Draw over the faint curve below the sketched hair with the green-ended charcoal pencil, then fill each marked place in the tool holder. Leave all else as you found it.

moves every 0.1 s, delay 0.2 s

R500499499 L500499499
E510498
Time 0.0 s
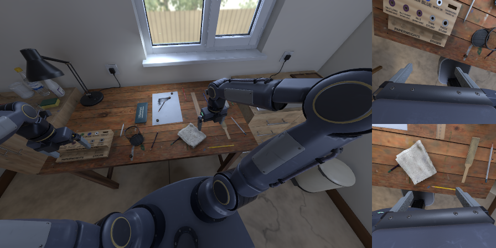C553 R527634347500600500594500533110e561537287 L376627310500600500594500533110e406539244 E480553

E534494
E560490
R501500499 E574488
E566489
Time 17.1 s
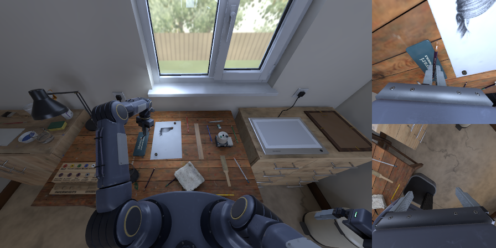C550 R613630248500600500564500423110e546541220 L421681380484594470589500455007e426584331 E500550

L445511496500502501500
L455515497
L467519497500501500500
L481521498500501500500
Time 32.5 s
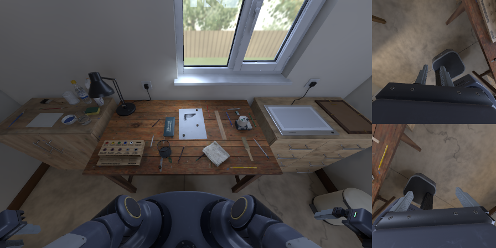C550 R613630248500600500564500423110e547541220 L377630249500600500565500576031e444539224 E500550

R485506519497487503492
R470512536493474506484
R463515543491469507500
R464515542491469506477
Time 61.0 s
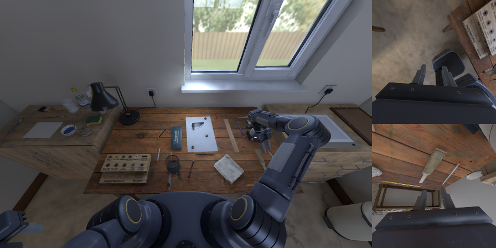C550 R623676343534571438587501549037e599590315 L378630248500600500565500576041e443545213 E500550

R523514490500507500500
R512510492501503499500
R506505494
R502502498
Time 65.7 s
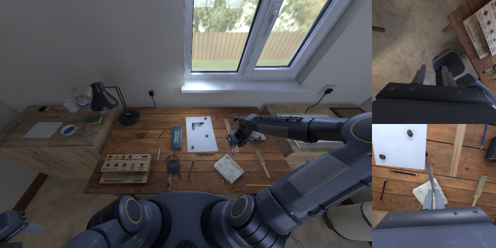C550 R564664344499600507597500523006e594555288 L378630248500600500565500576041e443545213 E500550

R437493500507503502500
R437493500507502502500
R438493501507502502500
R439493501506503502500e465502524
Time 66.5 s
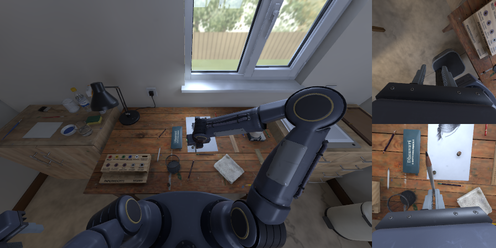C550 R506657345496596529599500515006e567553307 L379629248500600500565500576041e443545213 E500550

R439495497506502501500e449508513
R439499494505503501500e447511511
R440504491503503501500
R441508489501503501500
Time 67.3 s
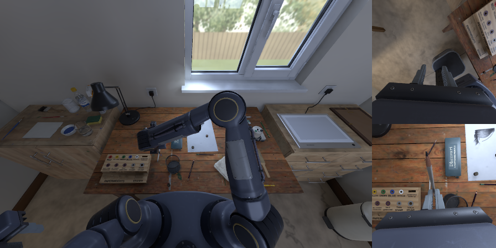C550 R454658340498592540600500507006e522564316 L379630248500600500565500576041e443545213 E500550

R444511489501503501500
R455511496502502501500
R468511503504502501500
R483511512506501501500
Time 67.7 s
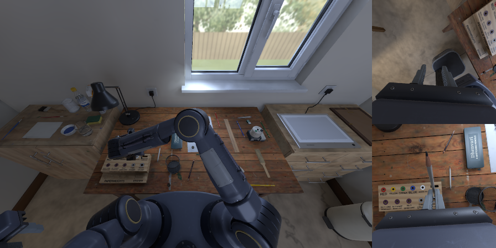C550 R428663335500591541600499501006e499576312 L379630248500600500565500576041e444545213 E500550

R494510517507500501500
R500507514
R501504508503500500500
R501502504
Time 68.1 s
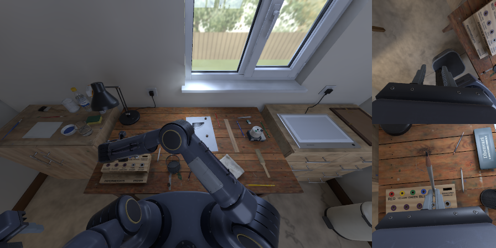C550 R419668339500588547600500499006e490583308 L379630248500600500565500576041e444545213 E500550

hold
hold
hold
R501499500
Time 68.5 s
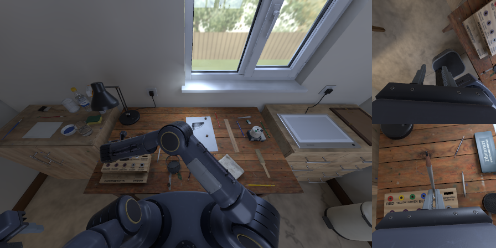C550 R419670342501587550600500499006e489584308 L379630248500600500565500576041e444545213 E500550

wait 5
R501503500
R501507501500499500500e501506504
R501506501
R501504500
hold
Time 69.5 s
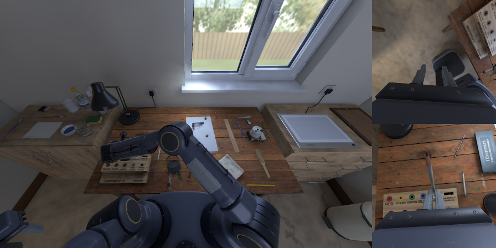C550 R419671342500587550600500500006e489586309 L379630248500600500565500576041e444545213 E500550

R500501500
R501501501
R501501501501500500500
R501501498504500501500
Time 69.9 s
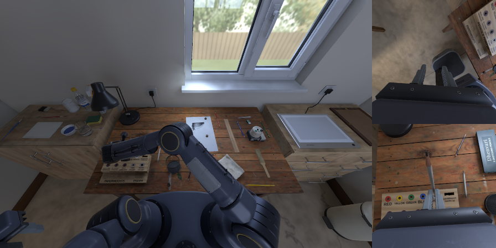C550 R419672342500587550600500500006e489587309 L379630248500600500565500576041e444545213 E500550

R501502495507500501500
R501501496506500500500
hold
hold
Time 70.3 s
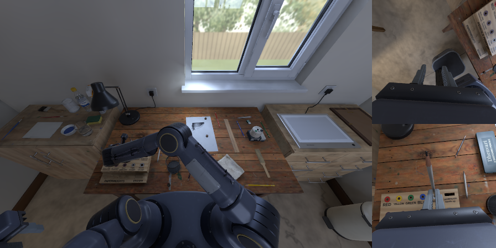C550 R419674342500584554600500500006e487586307 L379630248500600500565500576041e444545213 E500550

hold
R501499500
hold
R502499500
hold
R502499500
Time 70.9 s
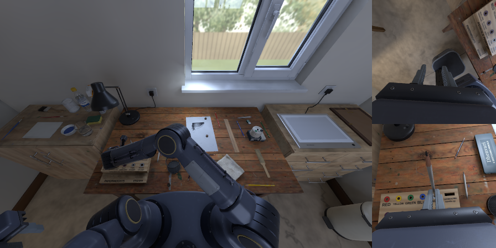C550 R419674341500583556600500500006e487586306 L379630248500600500565500576041e444545213 E500550

hold
hold
R501502496506500500500
R501505493513500500500
R501508492513500500500
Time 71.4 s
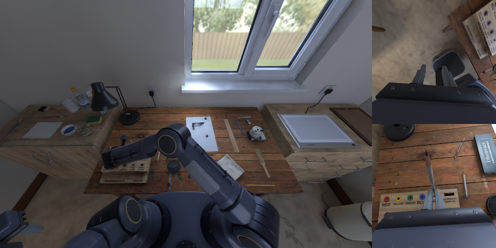C550 R419674342500583556600500500006e487586307 L379630248500600500565500576041e444545213 E500550

R501510495509500500500
R501511498505500500500
R501511499503500500500
R501509499
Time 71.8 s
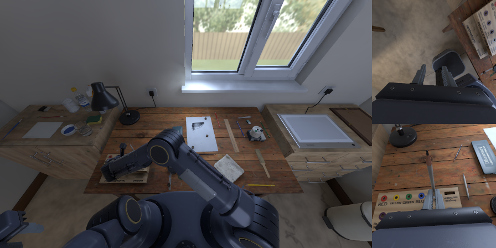C550 R419677339500573569600500500006e481587300 L379630248500600500565500576041e444545213 E500550

R501507499500500500516
hold
R501501500
hold
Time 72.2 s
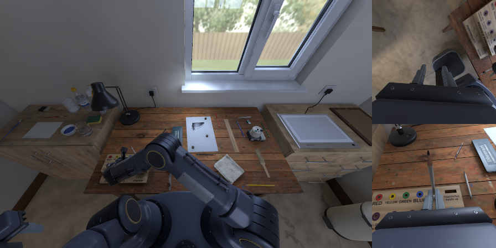C550 R419681339500571571600500500006e479589299 L379630248500600500565500576041e444545213 E500550

hold
hold
hold
hold
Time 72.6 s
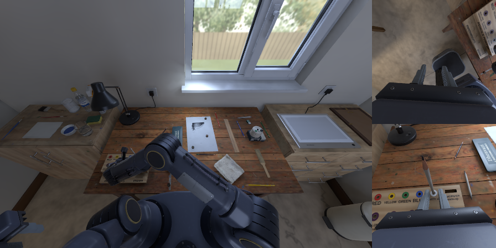C550 R419682339500571570600500500022e479590299 L379630248500600500565500576041e444545213 E500550

hold
R503491486
R507483476
R518482485498502501500e512478502
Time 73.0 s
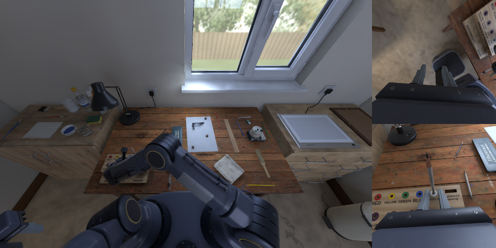C550 R419682339500571570600500500022e479590299 L379630248500600500565500576041e444545213 E500550

R531485501496503500500e522477514
R543488517495504500500e530476522
R551489526495504500500e537475525
R553490529494505500500e541477525
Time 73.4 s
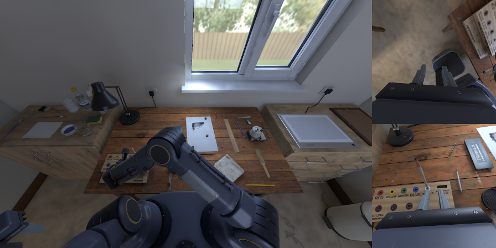C550 R426675334501573568600500498022e484580300 L379630248500600500565500576041e444545213 E500550

R553490529494505500500e544480523
R554489529494505501500
R554490529494505500500
R553489529494505500500
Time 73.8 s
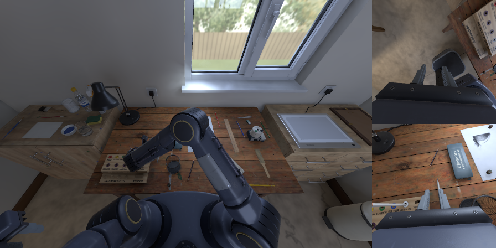C550 R448670345505578562600500492022e502570310 L379630248500600500565500576041e444545213 E500550

R551490528494504501500
R554489527494504501500
R554490523495504501500e547490506
R556489515495505501500
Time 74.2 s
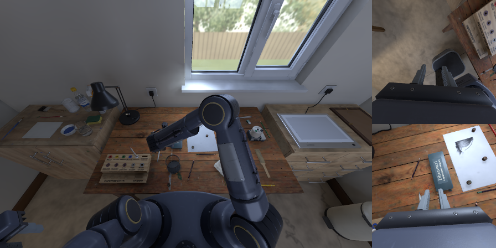C550 R471666358508584554599500485022e522563316 L379629248500600500565500576041e444545213 E500550

R557489507495505501500
R560488501496505500500
R559489497496505500500
R561489496496505501500
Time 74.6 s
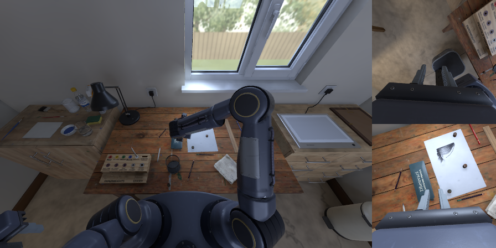C550 R495662365510588547598500478022e543557315 L379630248500600500565500576041e443545213 E500550

R562489497496505501500e544488477
R561489497496505501500e541490475
R560489496496505501500e536491472
R559488494496505501500e531491470
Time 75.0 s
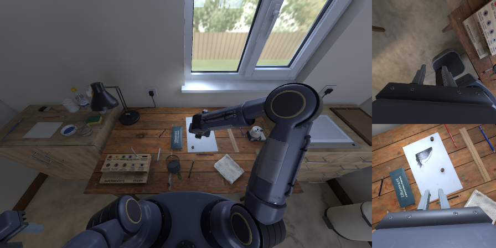C550 R521657364512591541596500472022e561551306 L379630248500600500565500576041e443545213 E500550

R558489491496505501500e527492469
R556489484496505501500
R554489476495505501500
R550489471495505502500
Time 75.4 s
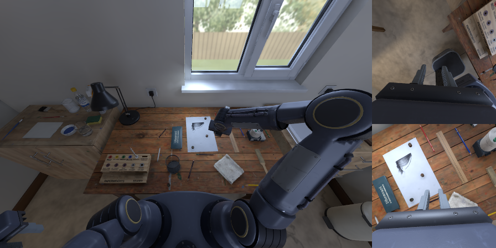C550 R543653362513593535594500465022e575547293 L378630248500600500565500576041e443545213 E500550

R551489467496506502500
R551490465496506502500
R550490465495505502500
R548490466495505502500
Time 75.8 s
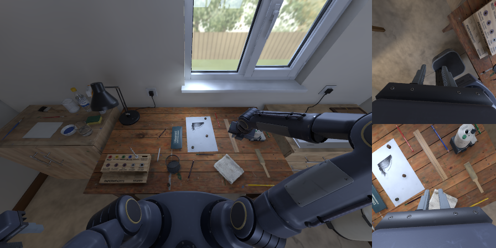C550 R569648349512595527590501457022e580543275 L378630248500600500565500576041e443545213 E500550

R548489464495506502500
R543490460495506502500
R537491455495505502500
R531491451495506502500
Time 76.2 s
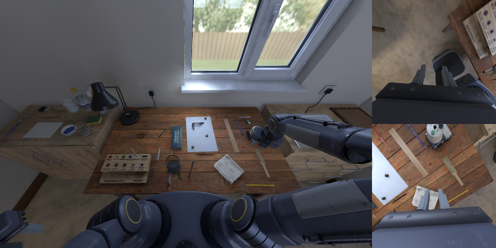C550 R590643334511597520586501449022e577539260 L378630248500600500565500576041e443545213 E500550

R528490446495506503500
R526491445495506503500
R526491445495507503500
R524491445495507503500
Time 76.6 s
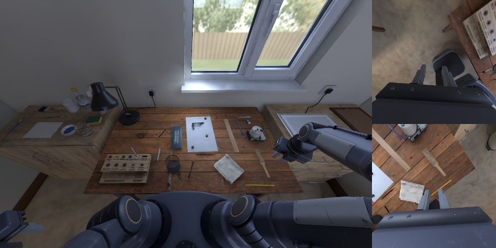C550 R605639313508599512581501442022e569536249 L378630248500600500565500576041e443545213 E500550

R519491444495506503500
R510491443496506503500
R504491440497507502500
R499492439497507501500e472499490
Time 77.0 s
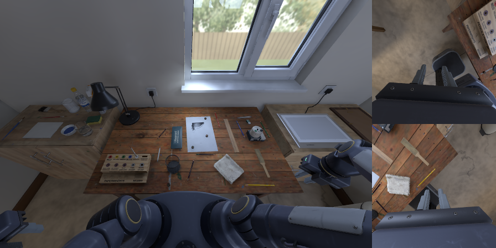C550 R614636289504600505575501434022e561535243 L378629249500600500565500576041e443545213 E500550

R496492440497507501500
R495491441498507502500
R496492445498506502500
R498496466
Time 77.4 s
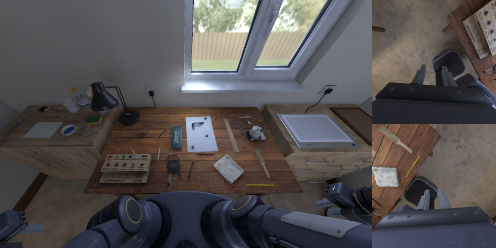C550 R615632262502600502568500426022e549535238 L378629249500600500565500576041e443545213 E500550

R500499488
R500500499
hold
hold
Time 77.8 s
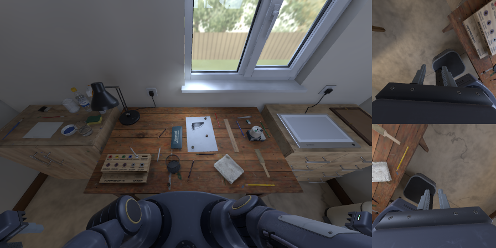C550 R613630247500600501564501423022e545535237 L378629249500600500565500576041e443545214 E500550

hold
B505494500
B513483500
R503501503 B522472501
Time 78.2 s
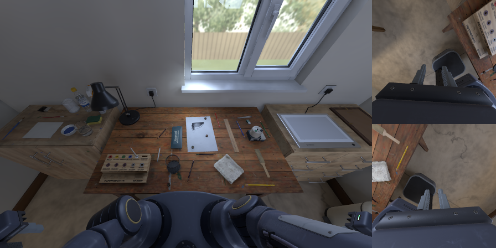C550 R613630247500600500564500423022e545535237 L378629249500600500565500576041e443545213 E500550

B526467501
B525469501
B517480501
B507492501
